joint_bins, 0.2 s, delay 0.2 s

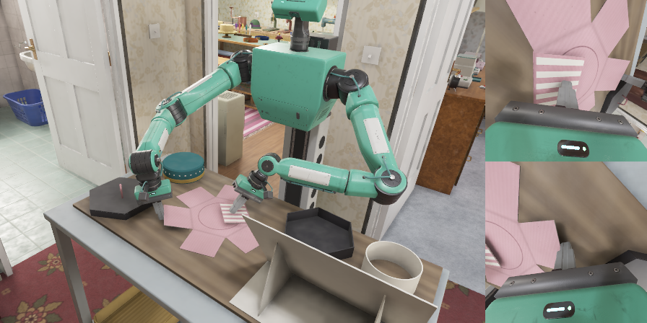R joints 69 15 -71 54 -105 90 -12, 725 -105 38, -12 12 -99, 73 -66 -17, 0. L joints 50 39 -74 116 -140 63 122, 544 61 35, 42 -38 -82, 60 -56 57, 0. Torso joints 623. Base. Camera 1329 637 753, -72 -50 -48, -59 81 4

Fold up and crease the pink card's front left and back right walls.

126 128 138 135 148 142 136 0 128 128 128 128 128 128 128 0 128 128 128 128
